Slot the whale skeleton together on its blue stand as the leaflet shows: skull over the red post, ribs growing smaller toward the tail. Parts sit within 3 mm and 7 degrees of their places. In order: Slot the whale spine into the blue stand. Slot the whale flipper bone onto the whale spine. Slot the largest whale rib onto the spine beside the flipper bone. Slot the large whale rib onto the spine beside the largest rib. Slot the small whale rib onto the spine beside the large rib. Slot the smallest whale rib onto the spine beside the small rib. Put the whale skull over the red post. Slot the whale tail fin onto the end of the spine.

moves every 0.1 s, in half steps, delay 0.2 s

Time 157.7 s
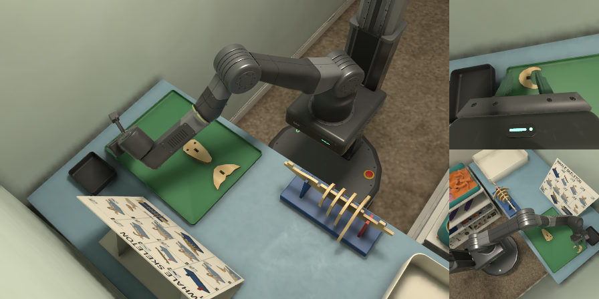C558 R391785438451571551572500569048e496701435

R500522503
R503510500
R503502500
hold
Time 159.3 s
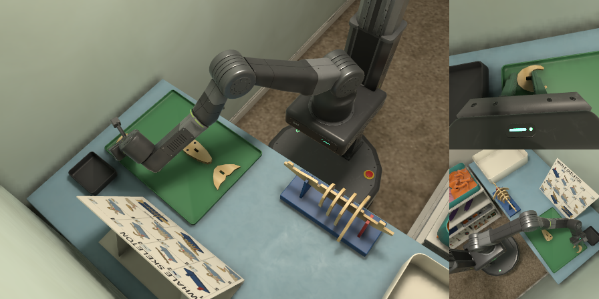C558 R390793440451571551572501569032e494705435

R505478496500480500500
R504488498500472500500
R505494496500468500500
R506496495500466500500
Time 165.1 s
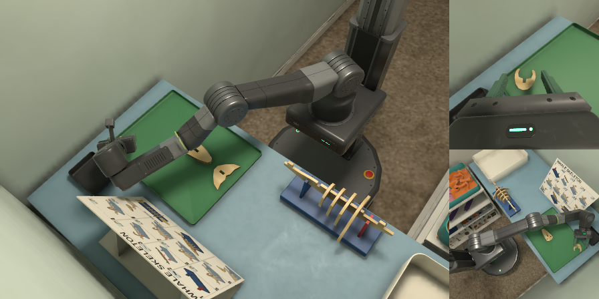C558 R396781438486566574598500518073e488727427

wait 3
R502514511
R499532522501502498500
R498538523
R500536517
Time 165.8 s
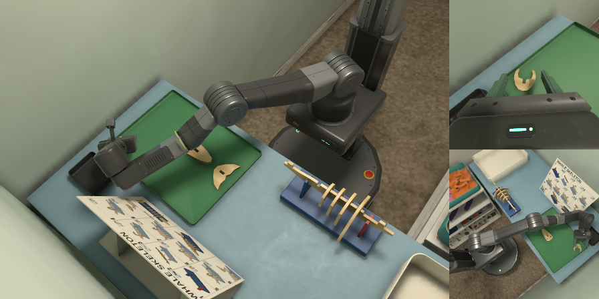C558 R395784440487566574598500517073e487727427

R503530510
R503524502
R503510500
hold
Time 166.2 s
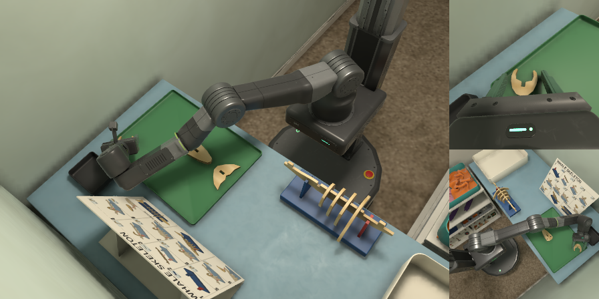C558 R395792443488565575599499517073e486730429

hold
hold
R502498501500500500475
hold
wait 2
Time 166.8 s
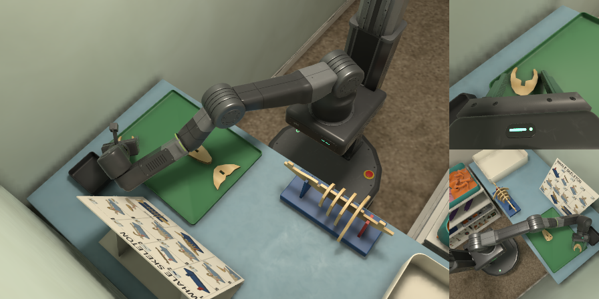C558 R395793443488565575599499517073e486731429

hold
hold
R503494500
R503482500
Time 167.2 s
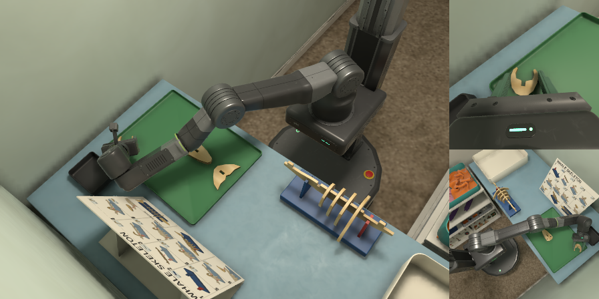C558 R395793443488565575599499517059e485731429

R503468500
R503462500
R504468501
R504482501
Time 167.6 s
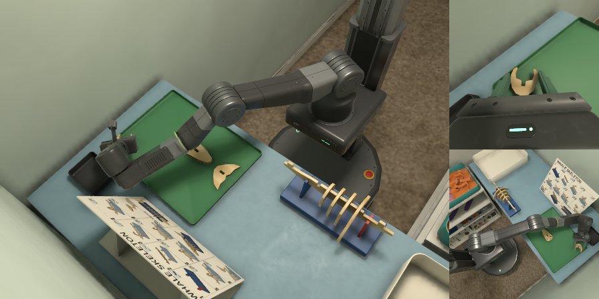C558 R395788443488565575599499517059e486730429

R502492501
hold
hold
R511482495496498499500
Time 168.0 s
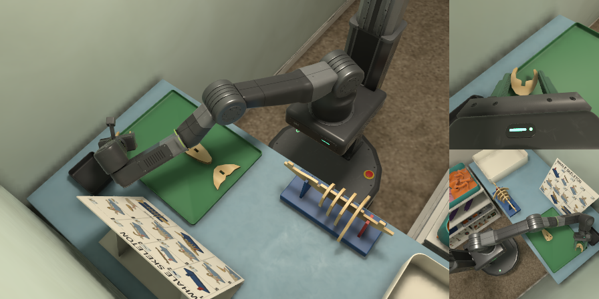C558 R395785443488565575599499517059e486728429

R524464488492498497500
R547452472484496491500
R568454460479492485500
R583454456475490484500
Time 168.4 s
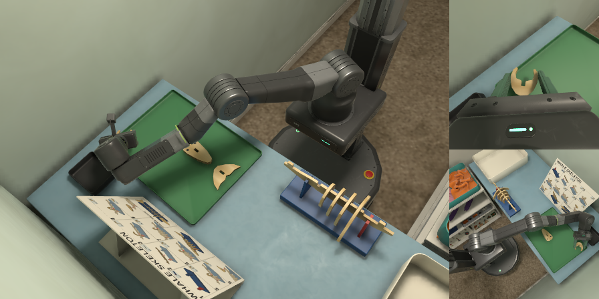C558 R398780441488569572598498518059e488722429

R590460457473490483500
R593464456472490485500
R595468457472490485500
R598468460472490485500
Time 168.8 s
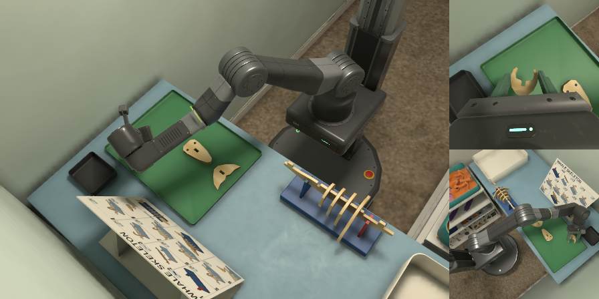C558 R416771432492582556596491527059e501698430

R597470461473488486500
R597472461473488486500
R599472463473490486500
R601472462472490487500
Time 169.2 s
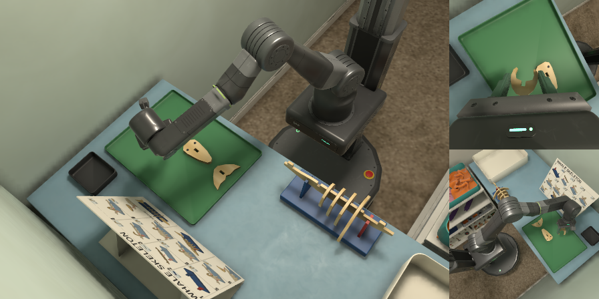C558 R435766424496592540592488537059e516679434

R600474464474490488500
R600474464474488488500
R600474464472488487500
R601474467472488487500
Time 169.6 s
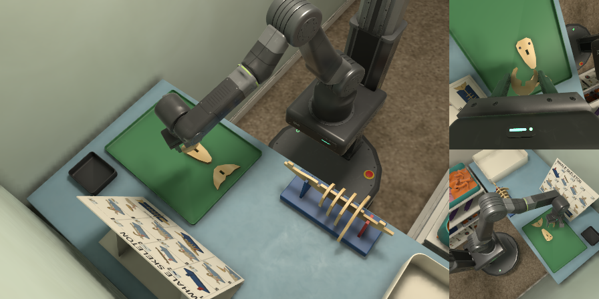C558 R460759414503598518587488548059e532666441

R601476467474488488500
R602476465474490488500
R602476465474490488500
R602478468474488488500
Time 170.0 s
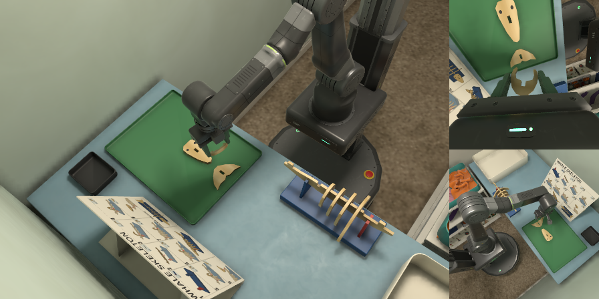C558 R479755408510600501582491557059e547657448

R602478468472488487500
R602480468472488487500
R603482466473488490500
R603486466471488489500
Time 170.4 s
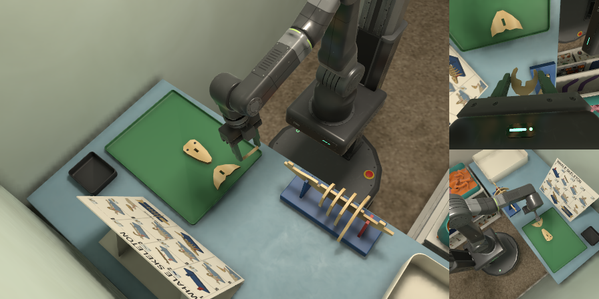C558 R505750399520596480575498566059e560652457

R603492466471488489500
R602502465471488489500
R600510461473486490500
R591528460474488491500
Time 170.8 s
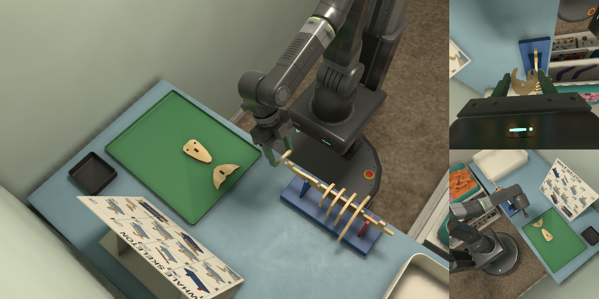C558 R528748392529588462569507572059e571649466

R578546460476490492500
R558556468480492493500
R538558475488496496500
R518550486494498498500
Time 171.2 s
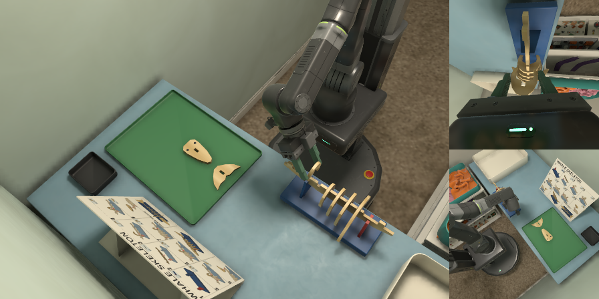C558 R547755383538578450564517575059e573649467

R504538495
R497520500
hold
hold
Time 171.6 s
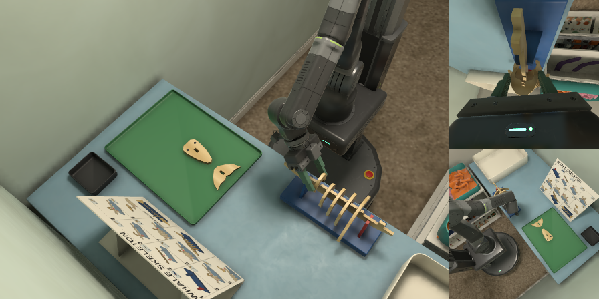C558 R551765381540575447563519575059e569651459

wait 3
R499500502
hold
R500500500
R500500500
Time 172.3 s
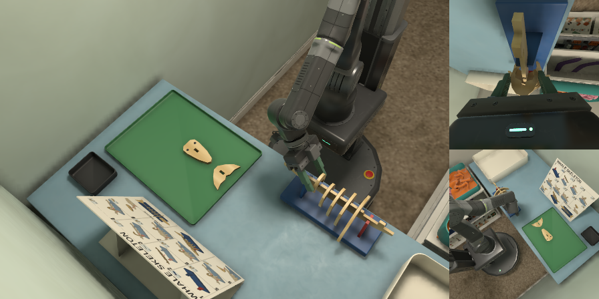C558 R550766381540575447563519575059e568651458

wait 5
R502512501
R503524500
R503526500
R502524501
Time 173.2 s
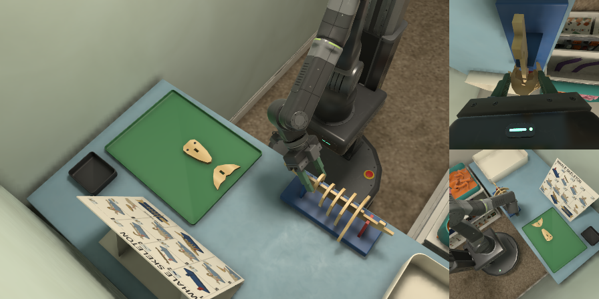C558 R550767381540575447563519575059e567651457

R500522503
R502520501
R500512500
hold
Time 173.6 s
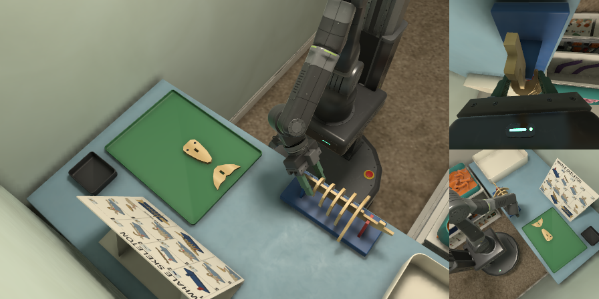C558 R550772381540575447563519575059e564652453

hold
R499500502500502500515
R499500502500500500513
hold
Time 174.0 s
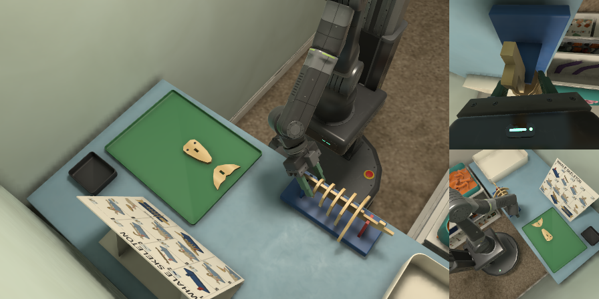C558 R550774381540575447563519575059e564653452

hold
hold
R502498501
hold
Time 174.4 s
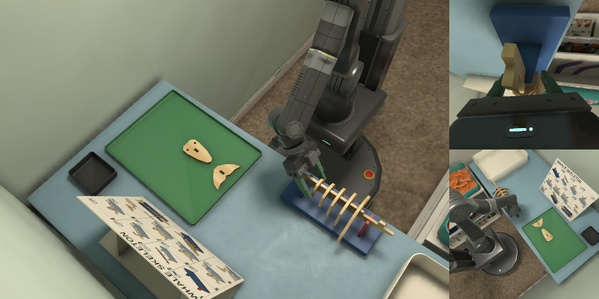C558 R550774381540575447563519575072e563653452

hold
hold
R494482508500500500504
R488464516
R482452524
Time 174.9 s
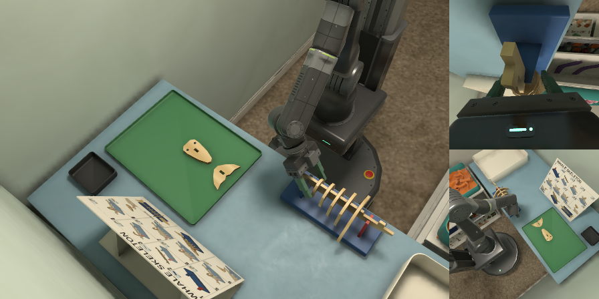C558 R550774381540575447563519575072e564653452

R475450528500502503500
R455458539509502509500
R434472551519502514500
R419488557526504519500
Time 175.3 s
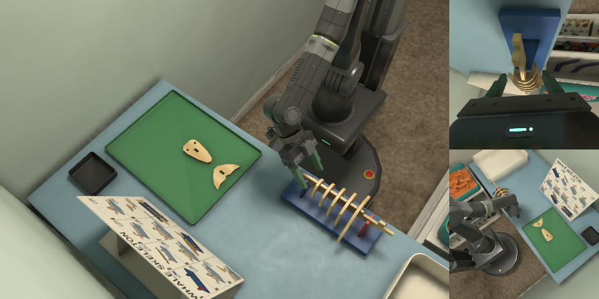C558 R546764386539575447563520575076e568650461

R414502561526504522500
R409510555528504523500
R405516550530504524500
R400518546530504524500
